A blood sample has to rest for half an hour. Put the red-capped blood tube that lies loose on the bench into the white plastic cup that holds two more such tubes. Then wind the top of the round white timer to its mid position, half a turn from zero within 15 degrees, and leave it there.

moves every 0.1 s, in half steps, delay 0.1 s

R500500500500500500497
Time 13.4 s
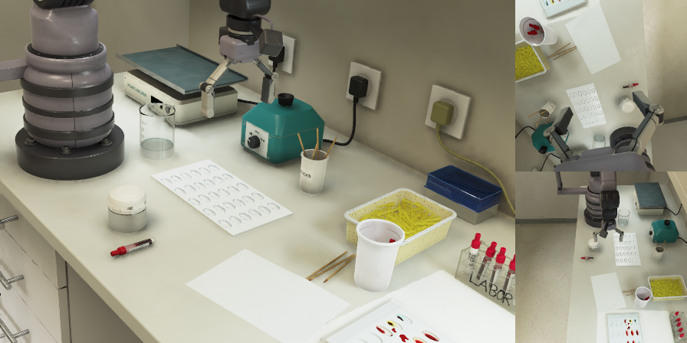C527 R499587468500600501423500436092

R493504500503504502500
R483512499506512505493
R473520499511522509500
R466524499515528509494
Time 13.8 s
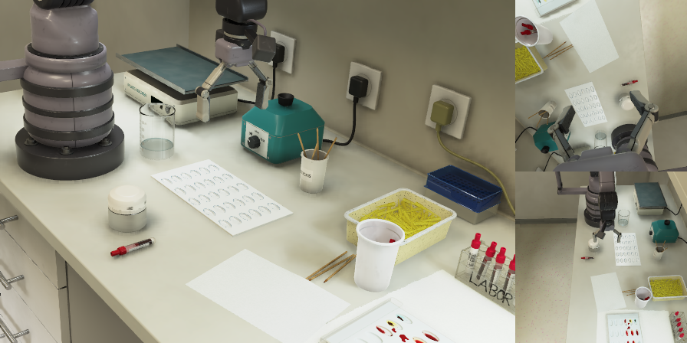C527 R497589468497600504419500441084

R460526497518530509500
R460528497518530509494
R460528497518530509500
R458528498520530507494
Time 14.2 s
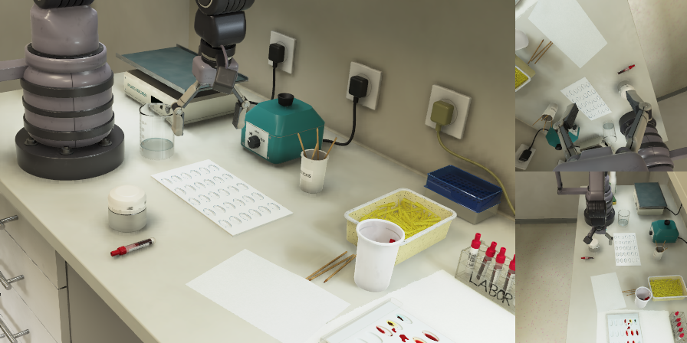C527 R488595468493598518408500461076

R458528498519532505500
R460530497519532505494
R460528497519530505500
R460528499520530503494
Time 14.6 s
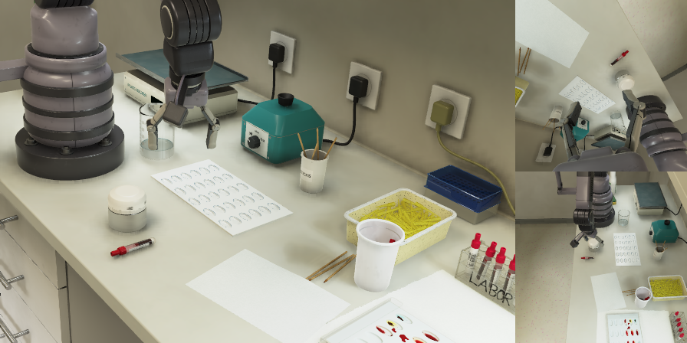C527 R479601467495594534401500483067

R460528499522530501500
R461530498520532500494
R461532498521532499500
R463532499521530499494
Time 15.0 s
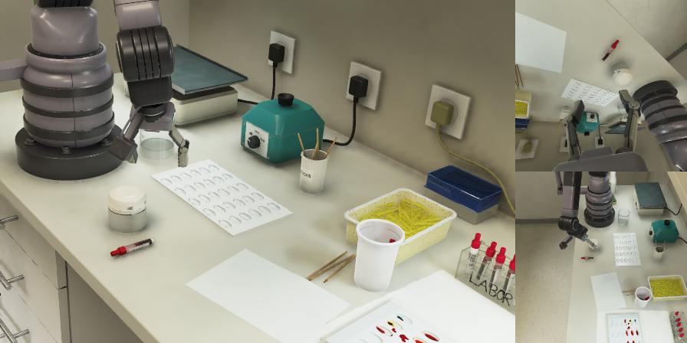C527 R471607466503588548400500507057

R464534498521530496500
R466534499519530495494
R467536500519532495500
R472538501519532495494
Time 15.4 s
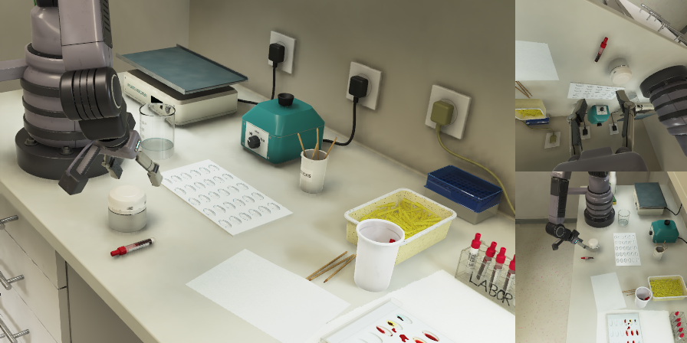C527 R463614466518579559404500529048

R474540500519530492500
R476542499517530491494
R477544500517532491500
R480544503517532488494
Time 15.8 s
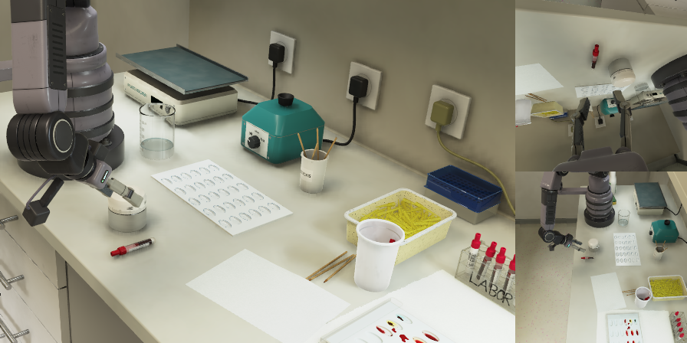C527 R458623466537569563414500551039

R486546502515530487500
R490548503515530487496
R495544504514528488500
R498536503511524489500
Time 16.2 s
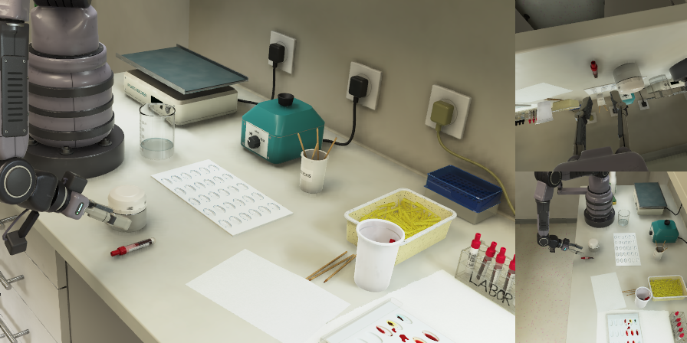C527 R455633466557556560428500569032

R502528501507518490500
R502522501504510495500
R502514501501504498500
hold
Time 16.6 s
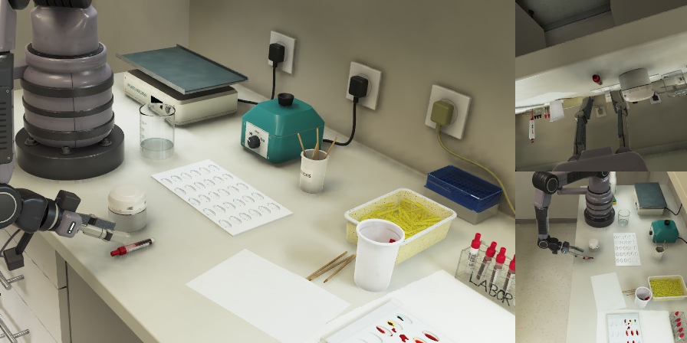C527 R455639467566550556436500577032

hold
hold
hold
R503510502500502500497
R508520506500502500495
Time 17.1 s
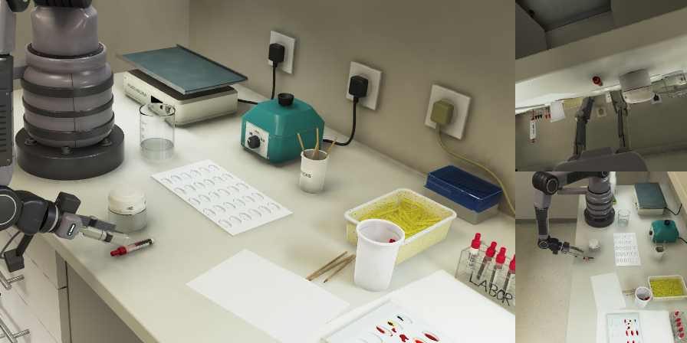C527 R455639467567550555436500577032

R508526506
R504526501
R501520498
R500514500
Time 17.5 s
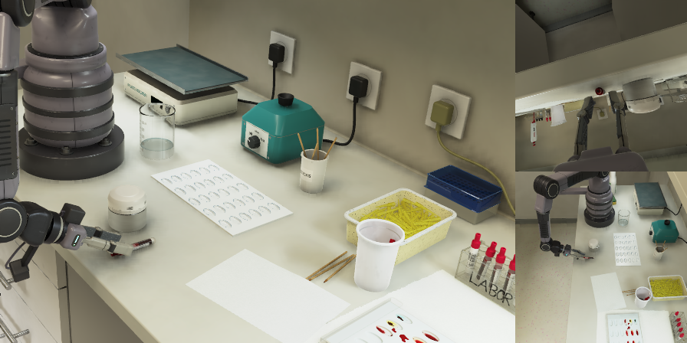C527 R457645467567550555437500577027

hold
R500504500
R500502500500500500481
hold
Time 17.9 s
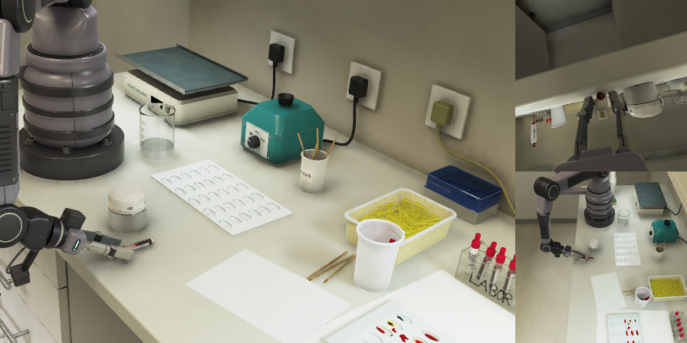C527 R457646467567550555437500577027

hold
hold
hold
hold
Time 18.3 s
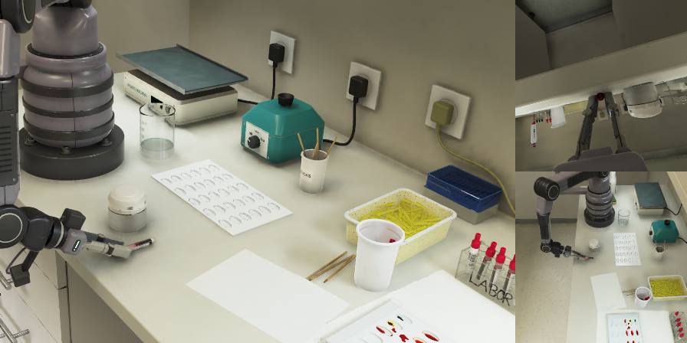C527 R457646467567550555437500577012

hold
R500500500500500500495
hold
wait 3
R504470501
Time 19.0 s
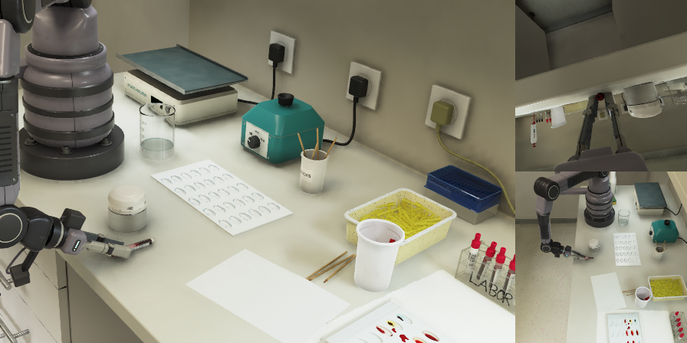C527 R457646467567550555437500577012

R508442499
R511432499496490505500
R514434498493478510500
R517438498489470511500
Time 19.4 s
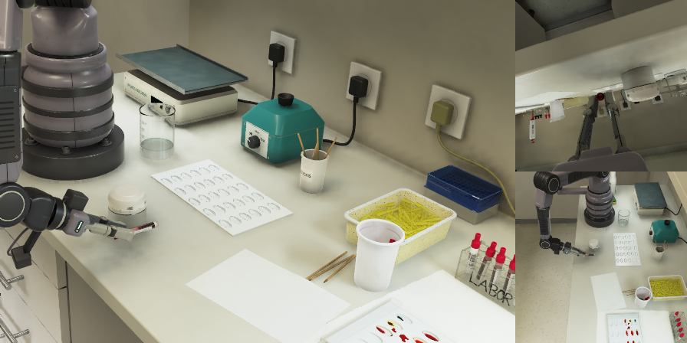C527 R458637467565552556435500576012

R518444499489466511500
R523448500487466510500
R528450496484464511500
R532452497484464511500
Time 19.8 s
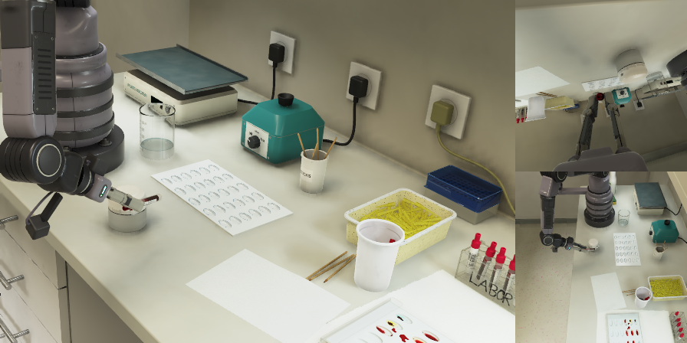C527 R462624467546562564419500558012

R535456497485466509500
R541460496484466508500
R544466496482466507500
R548470497482466504500
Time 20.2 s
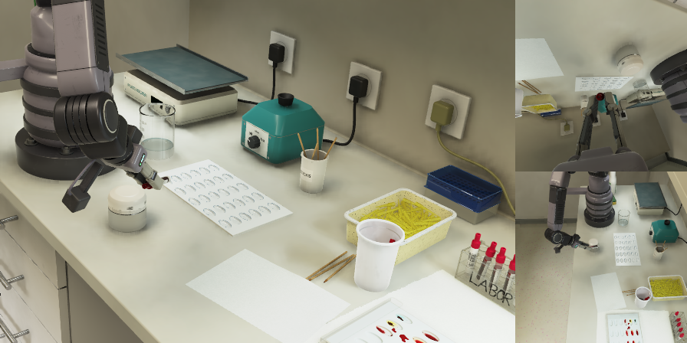C527 R470615467524572565406500535012

R551474496482466504500
R552478495482466504500
R555482494482466501500
R555486494480466500500
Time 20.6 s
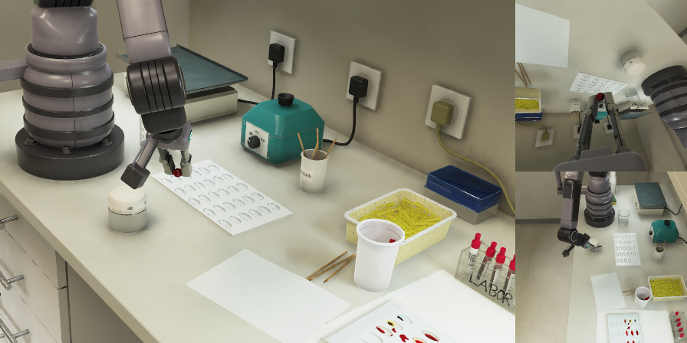C527 R480609466506581558400500510012

R556488496481466498500
R556490496481466498500
R556492496481466498500
R558494494482466497500
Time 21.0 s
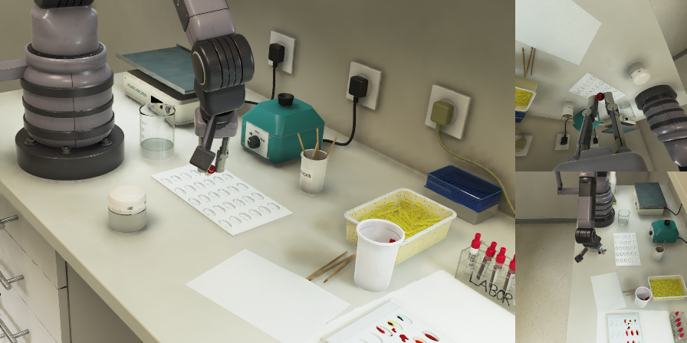C527 R492606465493589546401500484012

R558494494482466494500
R556494496483466492500
R558494497483466492500
R556494496483466492500
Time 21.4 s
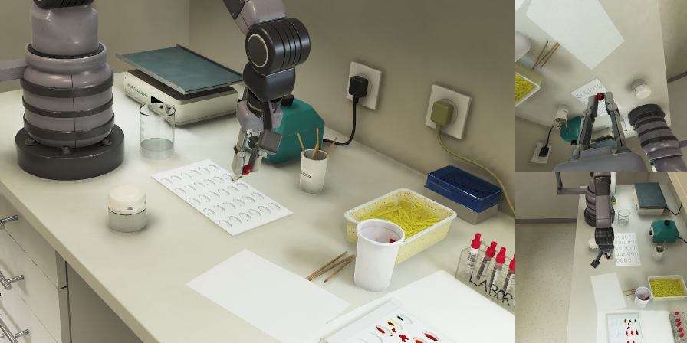C527 R505605464487594531409501459012

R558494494483466489500
R558494494484466488500
R559496495484466488500
R558498497486466489500
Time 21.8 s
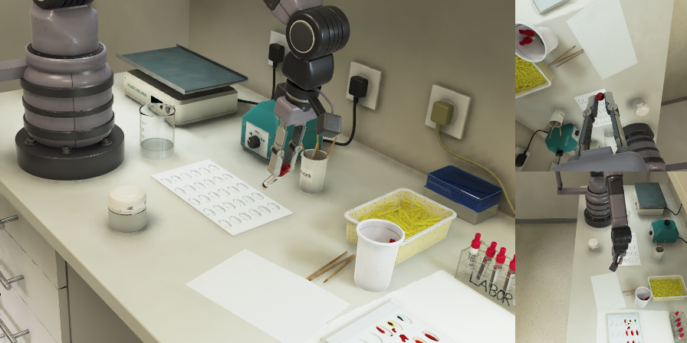C527 R517603463488598516422501438012

R558498497487466487500
R558498494488466486500
R559500495489466484500
R556502496489466484500
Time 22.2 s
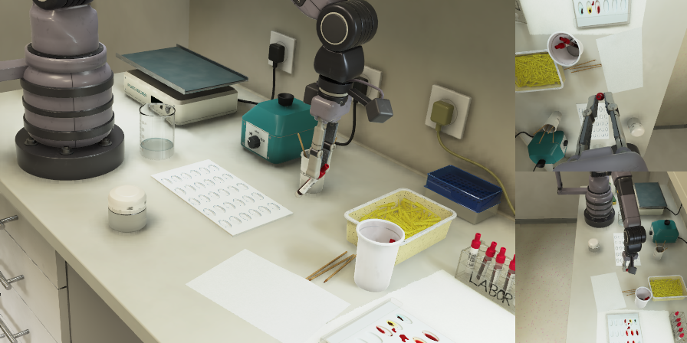C527 R530603462495600504441500420012

R559504495491466483500
R559504495492466481500
R555506494493466482500
R548506497494470485500
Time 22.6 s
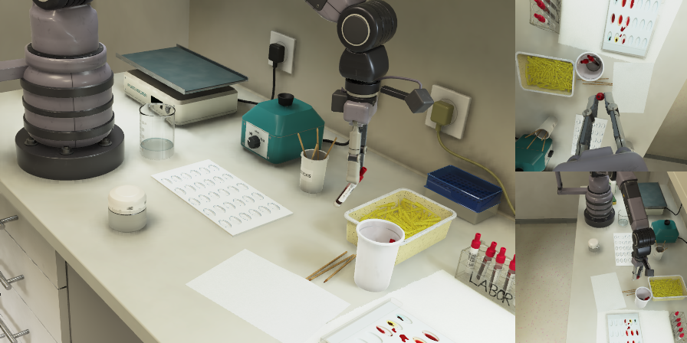C527 R543604461508600498463501407012

R540506498496476489500
R531506499497486490500
R521506499499492494500
R511502499
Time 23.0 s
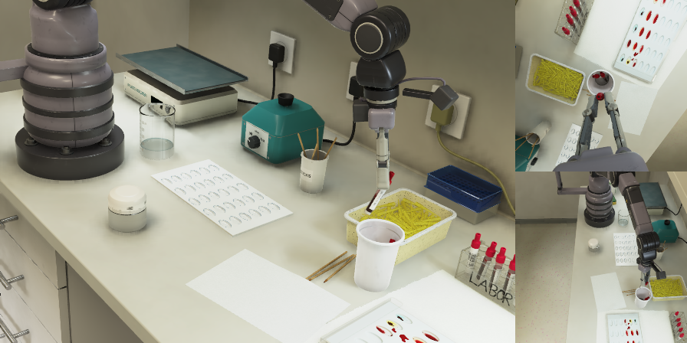C527 R551605461517598497480500402012

hold
hold
R500500500
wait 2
R499520502
